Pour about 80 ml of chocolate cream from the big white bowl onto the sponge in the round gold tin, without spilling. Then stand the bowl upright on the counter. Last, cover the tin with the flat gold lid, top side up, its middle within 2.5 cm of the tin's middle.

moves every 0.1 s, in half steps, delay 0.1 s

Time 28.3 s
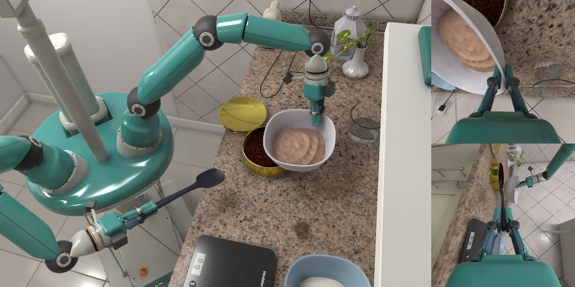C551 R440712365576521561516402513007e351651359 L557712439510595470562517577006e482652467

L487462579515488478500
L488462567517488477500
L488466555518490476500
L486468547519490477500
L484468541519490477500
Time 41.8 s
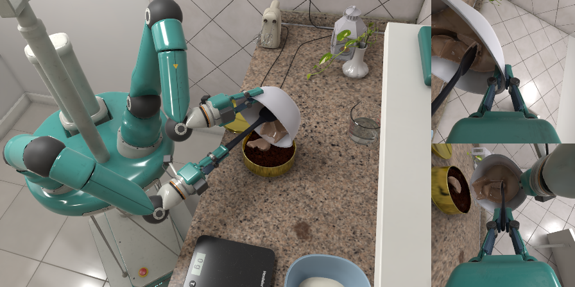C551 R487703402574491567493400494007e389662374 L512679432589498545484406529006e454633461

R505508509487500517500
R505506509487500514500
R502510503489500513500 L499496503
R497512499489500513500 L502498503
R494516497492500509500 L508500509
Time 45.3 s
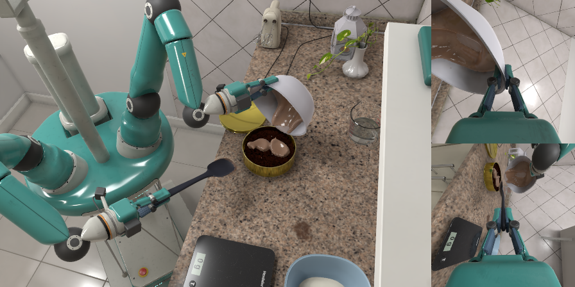C551 R450699367572528564520404519007e356647364 L523679443590498544484406529006e453633469

hold
R498498501502500499500
hold
hold
hold
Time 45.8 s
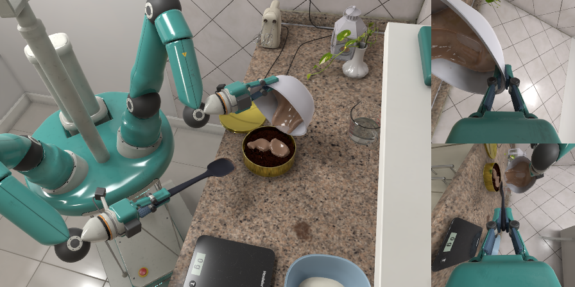C551 R450699367572527564520404518007e356648364 L523679443590498544484406529006e453633469

hold
hold
L499496503
hold
hold
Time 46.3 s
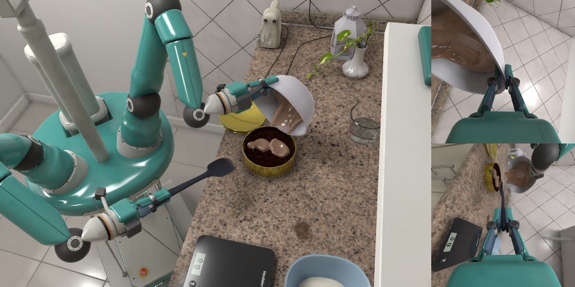C551 R450699367572527564520404518007e356648364 L523679443590498544484406529006e453633469

hold
R516498516504496491500 L488496491
R534500531508492482500 L478496482
R544502537509490479500 L476498479
R544502537510492478500 L478498478
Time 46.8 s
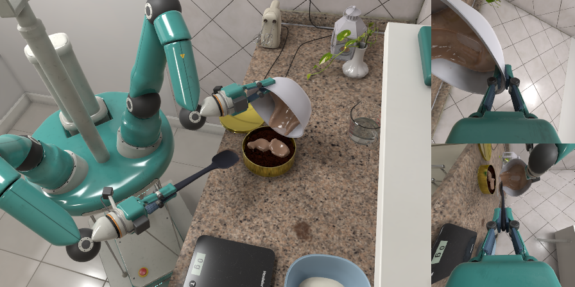C551 R455700371571519568512402515007e360650363 L520679441590498544484406529006e453633468

R545502539510492478500 L477496481
R546502540509492479500 L476496482
R548502539509492479500 L477496481
R550502543509492479500 L477496481501500497500
R551498549505494476500 L481496483
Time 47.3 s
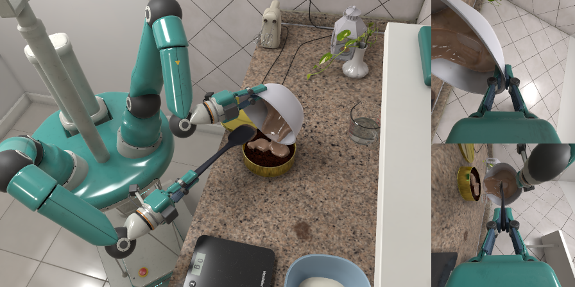C551 R468701382567498575491401506007e375659362 L514679435590498544484406529006e454633463

R552494558502496476500 L487496489
R551490565496498477500
R548486564493500479500 L498496501
R539490552490502487500 L498496501
R527494535484502493500
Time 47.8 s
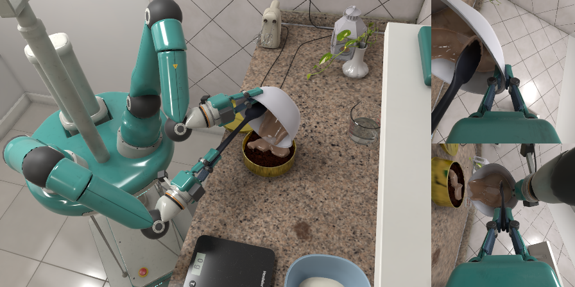C551 R482700398563487577470405508007e389665369 L512679432590498544483406529006e454633461

R514500520475502493500
R506502510467502494500
R509500504462502494500
R514496497465502495500
R510500494478508501500
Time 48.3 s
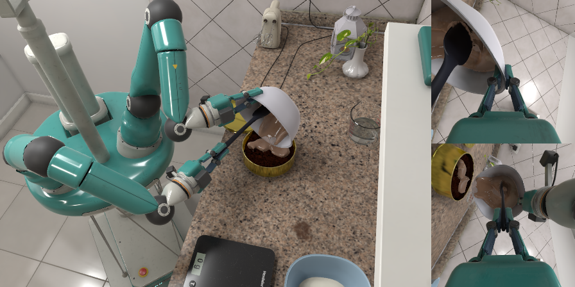C551 R487700402564504577465413534007e390662374 L512679432590498544483406529006e454633461

R500504493494514510500
R479504487515518519500
R462502478534518522500
R465494479544514521500
R478484485548508519500
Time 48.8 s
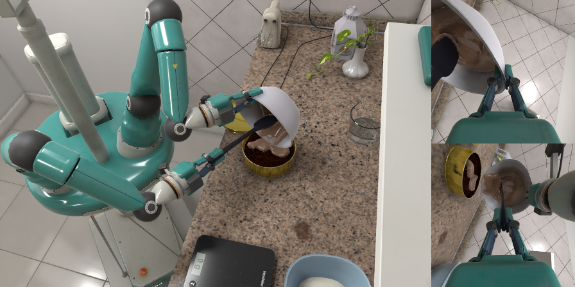C551 R483701398572507569483406528007e384656373 L512679432590498544483406529006e454633461

R493476495549504513500
R502474503546500508500
R520492519531500501500
R534512531515500494500
R527522526502500496500
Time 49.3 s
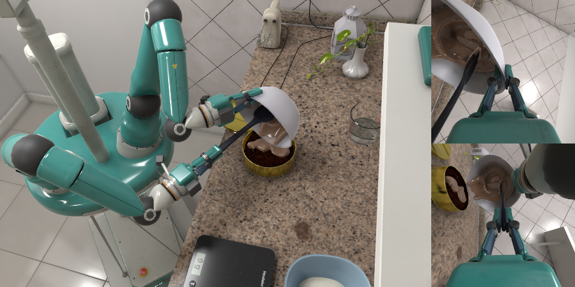C551 R484698399574488566492401492007e385658372 L512679432590498544483406529006e454633461

R511524515496500505500
R504518507492500509500
R505514509489500513500
R508510509486500515500
R505508509486500515500
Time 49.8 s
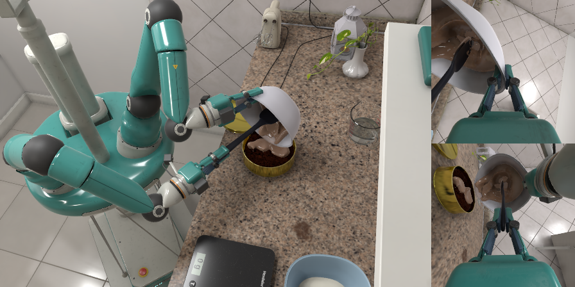C551 R487704402575496566498400497007e389661374 L512679432589497545483406528006e454633460

R500508504487500514500 L498496501
R497512499489500513500 L499498503
R494518494492500509500 L503500505
R488524491494500506500 L507500508
R484516488492500507500 L508502509
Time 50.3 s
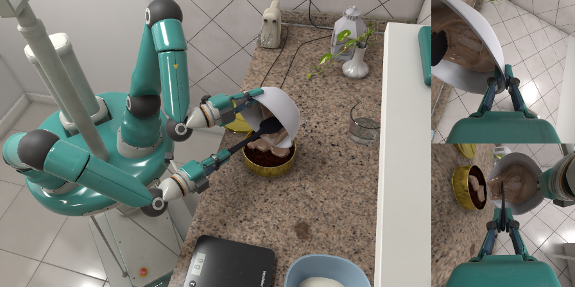C551 R487709402574512566509401508007e388658376 L513680433590498544484406529006e454633461

R486502487490500510500 L509502511
R484498488491498512500 L510502513
R483500487492500509500 L511504515
R484508484493500508500 L511504512
R484514484494500506500 L511502512
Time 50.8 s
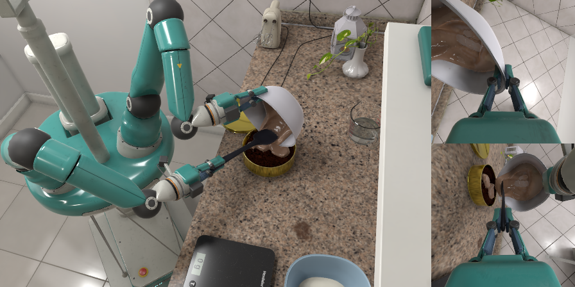C551 R483711398572524565518403516007e384655374 L516682436590498544483406529006e455633462

R489516485 L513498515
R496516484 L515492519
R502514483 L521488520
R506510483500500500500 L523486524
R508514491 L519484521
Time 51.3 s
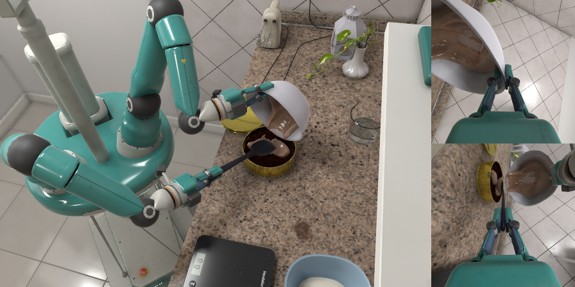C551 R482716393572527564520404518007e383657372 L521681441590498544483406529006e455633465

R508518498 L513484515
R494512490
R476502479499500503500 L501494502
R469490474498500504500
R470484476496500505500
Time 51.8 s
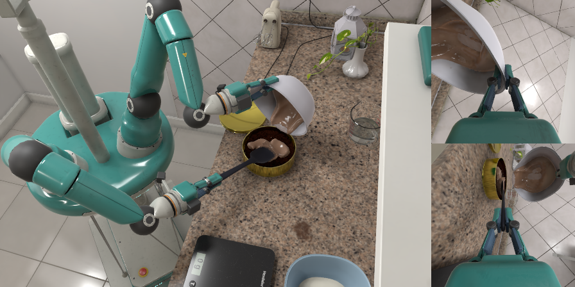C551 R480719389571529564522404519007e384660369 L523679443590498544483406529006e453633469

R474476478496500505500
R473468476
R455458466
R438454457501500497500
R428452451502500496500
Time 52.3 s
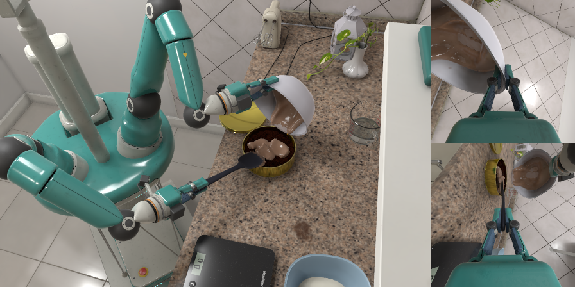C551 R470711381571532563524405521007e375654367 L524679443590498544483406529006e453633469

R425452449504498495500
R423452450504498495500 L498496501
R429456453
R456472472502500499500
R486490492502500499500
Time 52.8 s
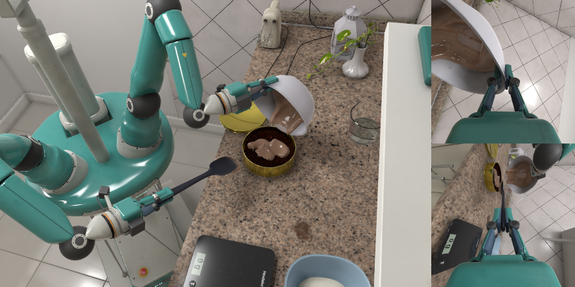C551 R451700367572528564521404519007e357648364 L523679443590498544483406529006e453633469

R501498502
hold
hold
hold
hold
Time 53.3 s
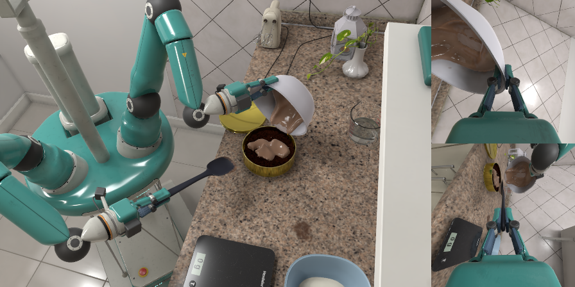C551 R450699367572528564521404518007e356648364 L523679443590498544483406529006e453633469

hold
hold
hold
hold
hold
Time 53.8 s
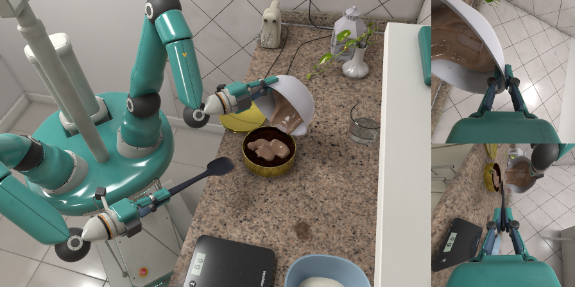C551 R450699367572528564521404518007e356648364 L523679443590498544483406529006e453633469

hold
R517498513507498492500 L489496493
R537500527513498483500 L478496482
R545502534517498481500 L475498477
R546502536517498481500 L476498479
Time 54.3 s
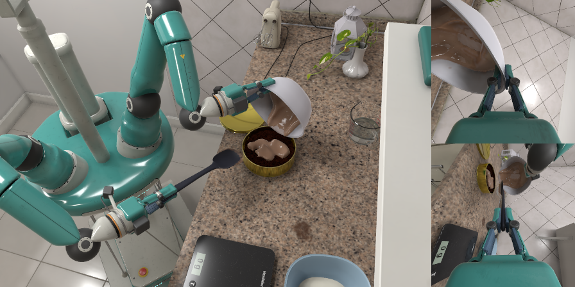C551 R456700371573518566513402512007e360650363 L520679440590498544484406529006e453633467

R547502538517498481500 L476496479
R548502539517498481500 L476496479
R549502541517500481500 L476496479
R553502544517500481500 L477496481
R557502551515498482500 L483496487
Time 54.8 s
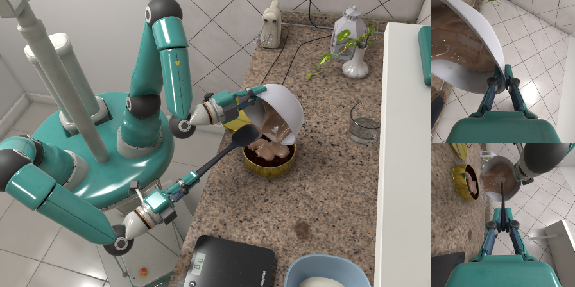C551 R469701381573494569496400496007e374658362 L514679434590498544484406529006e454633463

R561500555514498485500 L489496493
R561494557512500489500
R554488554507502492500
R543486542500502500500 L498496501
R528486528493500508500
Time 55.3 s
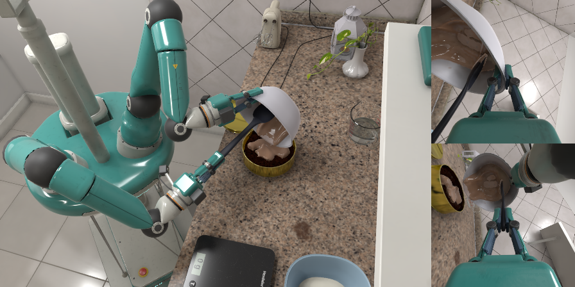C551 R485700396571479568485402486007e390666369 L512679432590498544483406529006e454633461

R513496515490500510500
R505508509488500511500
R504514507489500513500
R504514507489500513500
R505514509488500511500
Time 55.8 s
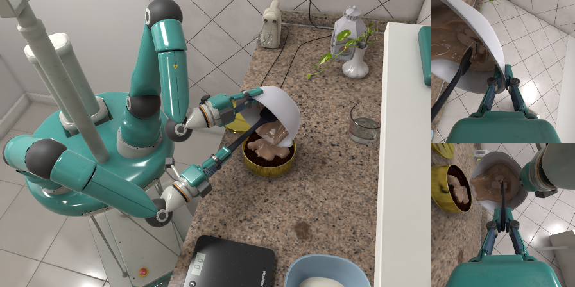C551 R489702400572493569496400495007e390663373 L512679432589498545483406529006e454633460

R505514509488500511500
R503514510486500512500
R500512507488500511500 L499498503
R496516500492500509500 L504498507
R491522496493500508500 L509500511
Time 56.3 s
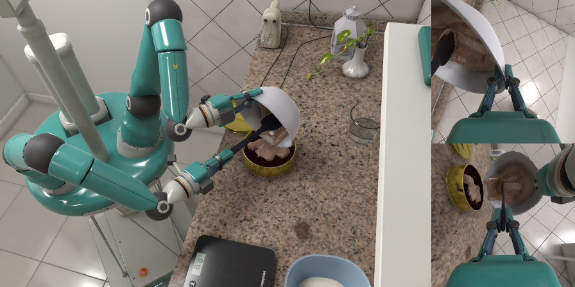C551 R489707402572509569507400506007e390661375 L512680433590498544483406529006e454633461

R491518496492500509500 L513502515
R493506495490500510500 L517502518
R493500495490498510500 L518502520
R492500493490500510500 L518504520
R492504493492500509500 L518504520
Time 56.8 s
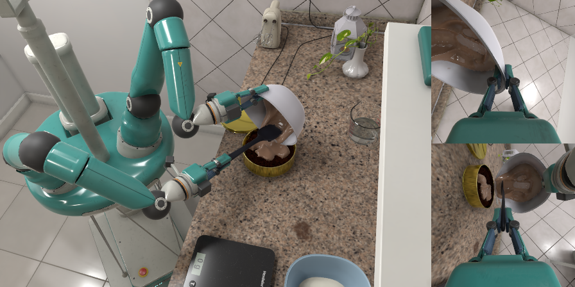C551 R488710400570522568516402515007e388659375 L517681437590498544484406529006e455633463

R490512494492500507500 L518502520
R490522503498500501500 L515498519
R490532515 L514490517
R495536528503500498500 L512486514
R499534535504500495500 L511482512
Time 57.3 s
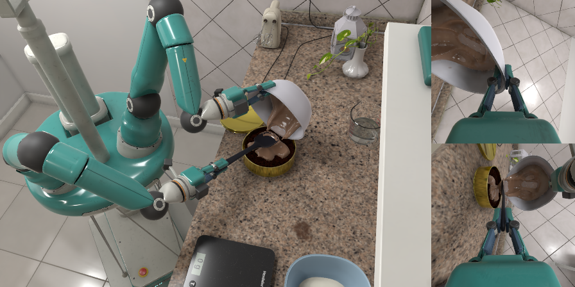C551 R485717401569526567519404518007e387659375 L522681442590498544483406529006e454633466

R497530527504500495500 L508486509
R493522511 L503490505
R485500490497500502500 L501492502
R477482476494500506500
R474474471493500508500
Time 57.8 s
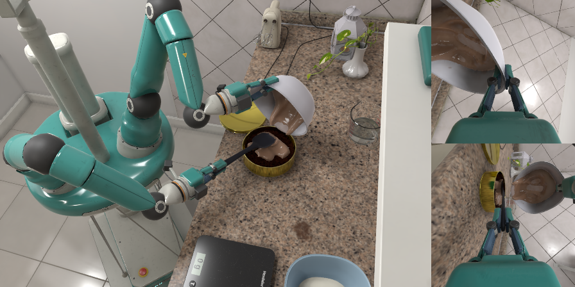C551 R483722403570526567518403518007e389661375 L524679443590498544483406529006e453633469

R474474471493500508500
R474476471494500506500 L498496501
R473482469495500503500
R472490468
R470494469
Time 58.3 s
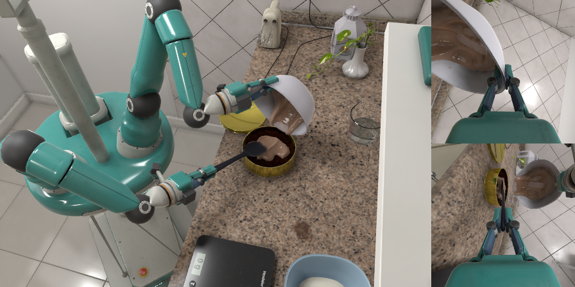C551 R476717395568533565524406523007e381655372 L523679443590498544483406529006e453633469

R471490470
R471480470
R463466459502498499500
R454456448
R445450437502500496500
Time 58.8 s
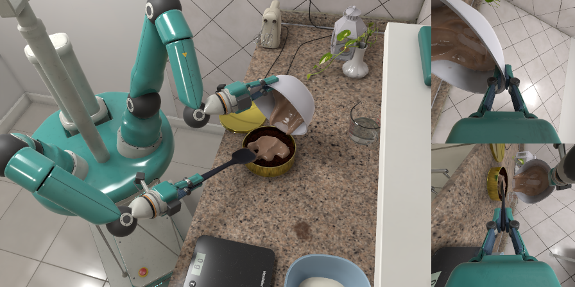C551 R467712384568533566524405523007e373652368 L523679443590498544483406529006e453633469

R440450431504500495500
R439452429504500495500
R443456433504500495500
R465470460
R489488488
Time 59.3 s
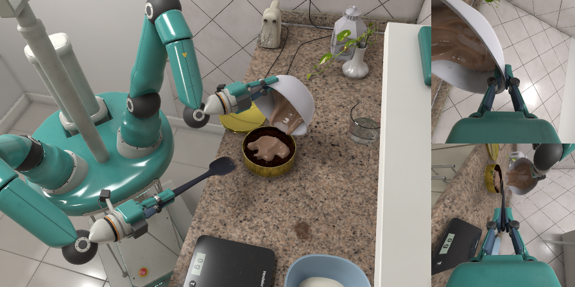C551 R452700365569528566520404520007e359650363 L523679443590498544483406529006e453633469

hold
hold
hold
hold
hold
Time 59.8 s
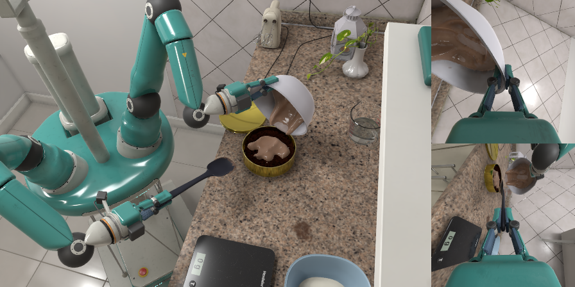C551 R452699365569528567520404520007e358650363 L523679443590498544483406529006e453633469

hold
hold
hold
hold
hold
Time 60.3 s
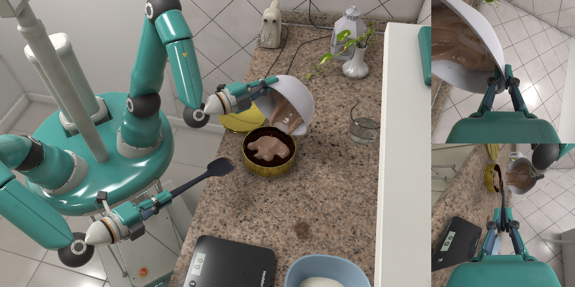C551 R452699365569528567520404520007e358650363 L523679443590498544483406529006e453633469

hold
R484490488 L499500503498500504500
R471484473 L503504505493500508500
R467474463499502505500 L504508507486502512500
R476468466497506511500 L509512511482502517500
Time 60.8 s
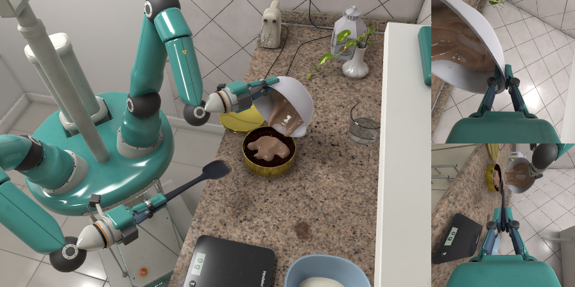C551 R448697361569529566521404520007e356649362 L524680444590504544488406532006e452633470

R493472479494508510500 L519514521478500522500
R507480496495506507500 L529512530477500525500
R514484504497506506500 L533510534477500525500
R514486501497506506500 L537510536476500523500
R514486501497506506500 L538512538476500523500
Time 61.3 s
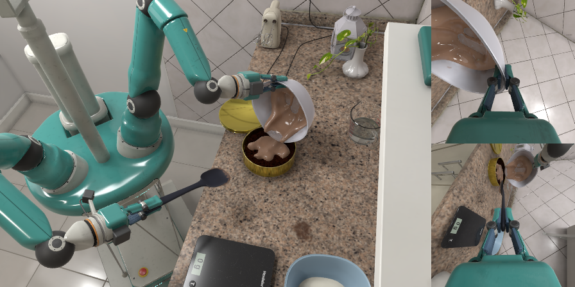C551 R448692357570538561531407522007e354647364 L531685451586533540508415552006e446632479

R514484501497508506500 L538516538479500524500
R513484502497508506500 L535520537479500524500
R513484502497508506500 L533520534476500523500
R514484501497508506500 L532518532476500523500
R514484501496508505500 L531516533477500525500
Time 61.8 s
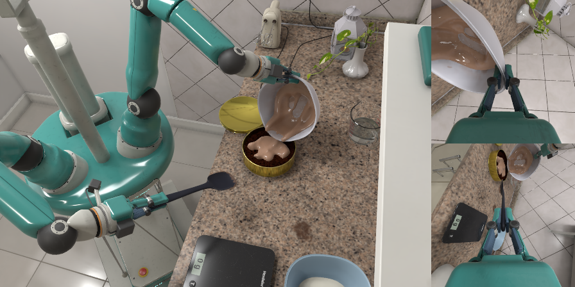C551 R452688357571545554539411523007e354644367 L541691461575560529526433570006e441631481

R515484503498508504500 L530514531477500525500
R515484503498508504500 L528514525476500523500
R514484501496508505500 L525514511478500522500
R514484501496508505500 L520516498479504524500
R514484501497508502500 L516518484477506525500
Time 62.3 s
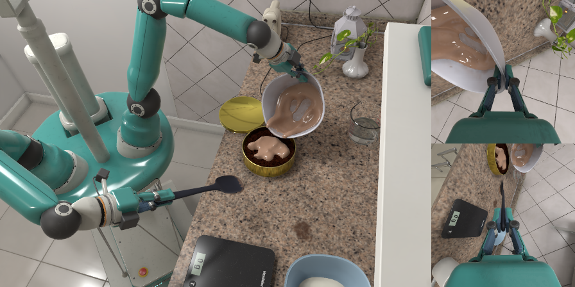C551 R456685358573550547545414523007e355643370 L549696467558580513540458582006e447632477

R514484501497510499500 L515518473476506523500
R514484501498510501500 L513520467479506524500
R515484503498510501500 L511522464479508524500
R514484501497510502500 L512524456477510525500
R513484502497508502500 L511524450478510526500
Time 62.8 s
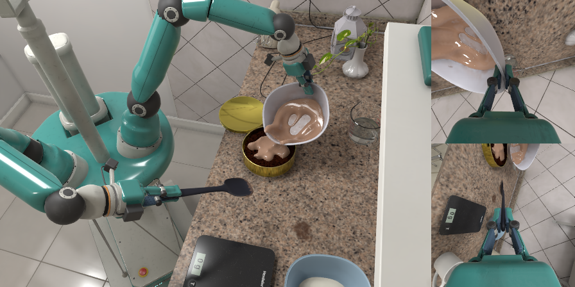C551 R461681358576553538548415521007e356641373 L554703458538592491552486584006e460637475

R513486502497508499500 L510526441480510525500
R512490500499508498500 L509530431482512524500
R507490500500506500500 L507530420483514523500
R505490501 L505528412485514522500
R505490501499504498500 L504524406488514519500
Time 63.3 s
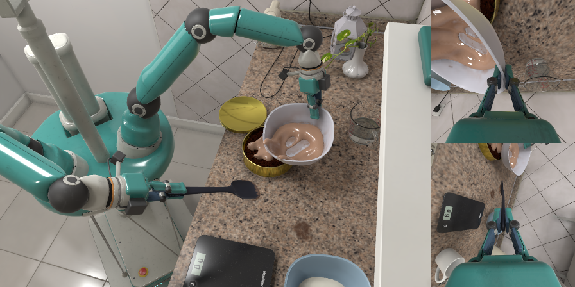C551 R464679358578554532550416519007e357640375 L557711439514595472562514577006e477647469

R505492501499504498500 L504520406490516515500
R505492501499504498500 L499520406493516511500
R505492501499504498500 L500524408494514506500
L499532410498514504500
L498538416498512504500
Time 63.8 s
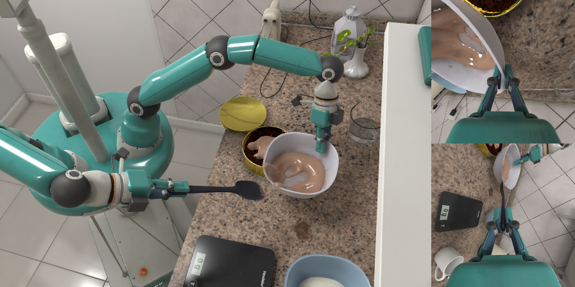C551 R466677358580553529550415518007e357639376 L558719413499594466570525567006e489661457

R498496501500500500500 L499544429497510502500
L498546448498508501500
L497540474
L499530494498502501500
L499514503
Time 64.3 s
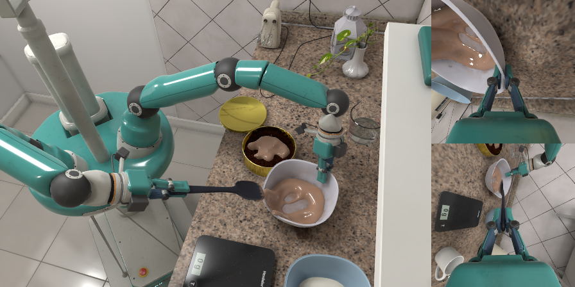C551 R466677358579554529550416518007e357639377 L558732398496594466575526561006e494672446

hold
hold
hold
R513510506
R529524511
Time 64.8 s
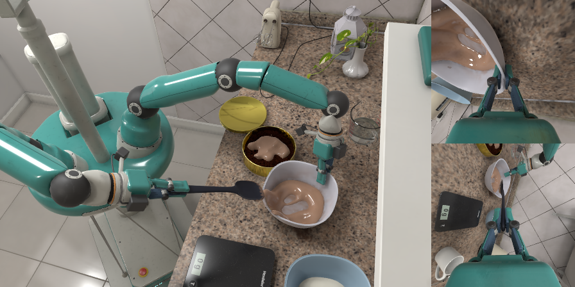C551 R466677358580553529550415518007e357639377 L558733398495593464575527561006e495673447

R546540515
R557552518
R559562522
R556564521
R547562517
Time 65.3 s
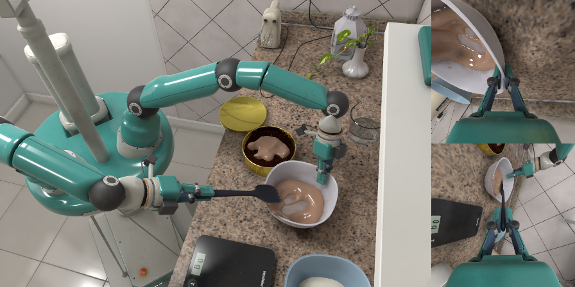C551 R480692363579554529551416518007e368644375 L558733398495593465575527561006e495673447

R536558514
R510546506
R484528496
R467502491
R464480489
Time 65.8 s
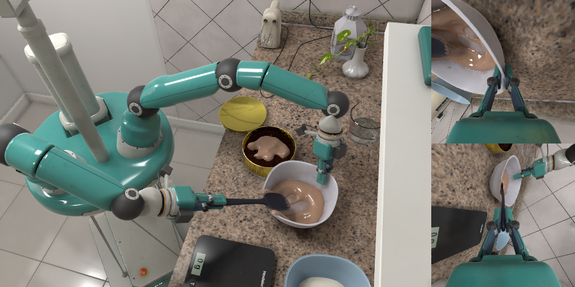C551 R483705364580553529550415518007e375649373 L558733398495593465575527561006e495673446

R464474489
R464474489
R464476489
R461476488
R461478488
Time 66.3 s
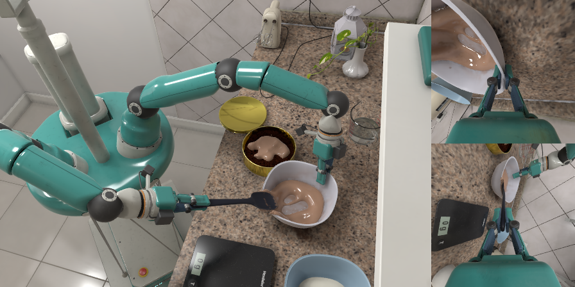C551 R474698361580553529550415518007e366645373 L558733398495593465575527561006e495673446

R459480489
R453482486501496497500
R444490483503492494500
R433510481509486483500
R425528481513480474500
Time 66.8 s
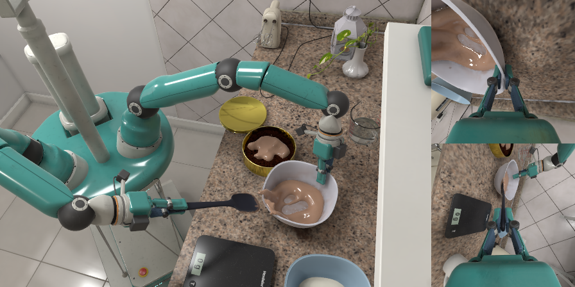C551 R460695356580550533546413518007e356642372 L558733398495593465575527561006e495673446

R423534478515476470500
R426532480514478471500
R444524486510482478500
R461516492506488487500
R482508497503494494500
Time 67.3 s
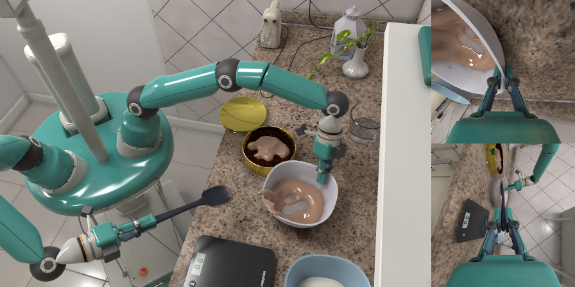C551 R442704351581525553521403513007e349649360 L558733398495593465575527561006e495673446

hold
hold
hold
hold
hold
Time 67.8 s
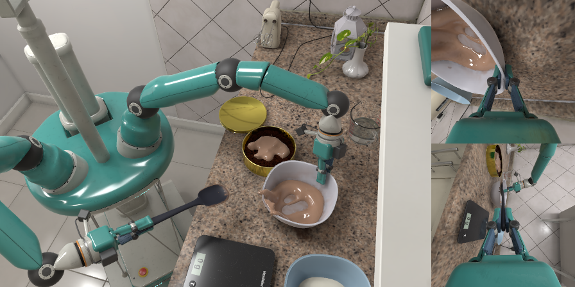C551 R440705351581523554520403513007e348650358 L558733398495593465575527561006e495673446

hold
hold
hold
hold
hold
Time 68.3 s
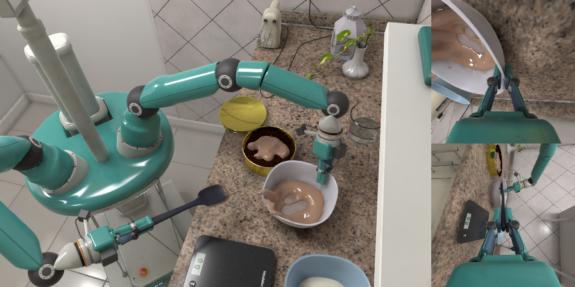C551 R441705351581523554520403513007e348650358 L558733398495593465575527561006e495673446

L498500501500500500538
hold
hold
L500496500
hold
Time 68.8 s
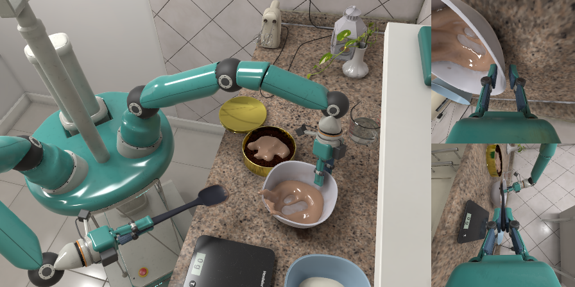C551 R441705351581523554520403513007e348650358 L558733398494593465575527561030e495673447

hold
hold
hold
L503480505496498493516
L506460510492496486500
